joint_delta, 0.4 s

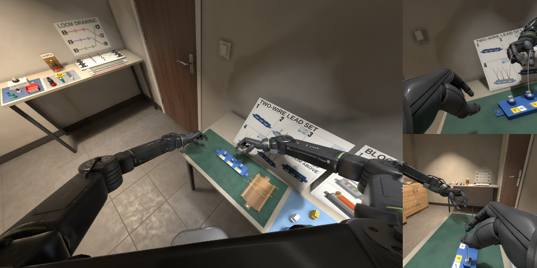R joints 44 63 -79 81 -17 41 114, 467 -233 118, -19 69 -70, 84 49 25, 2, tips 12 29 105, 13 51 106, 6 37 61, -8 34 55, -18 33 49. L joints 54 16 -90 54 -6 26 93, 562 -76 94, -7 -68 -73, -65 58 -48, 8, tips 13 -24 105, 13 -54 105, 5 -37 62, -8 -34 55, -18 -33 50. Torso joints 830. Base. Camera 130 -10 695, 63 -7 -77, -11 -99 0

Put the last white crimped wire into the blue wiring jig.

R505507500501499507505503t500497500i499502500m500500501r500500500l501500501 L500500500500500500500501t501500500i500500500m500500499r500500500l500500500 B500500500
